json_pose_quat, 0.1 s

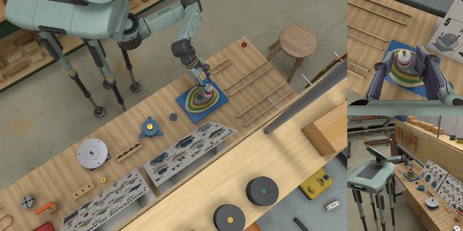R 671 -211 185, 59 -23 -77, -36 -93 0, 45. Base. Camera 594 -808 1412, -4 31 -95, 98 17 1
{"arm": {"position": [0.671, -0.211, 0.185], "rotation": [0.063, 0.925, -0.173, 0.333], "gripper": 0.045}, "base": [0.000, 0.000, 0.000]}

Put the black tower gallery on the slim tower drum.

{"arm": {"position": [0.644, -0.223, 0.193], "rotation": [0.056, 0.931, -0.184, 0.311], "gripper": 0.058}}
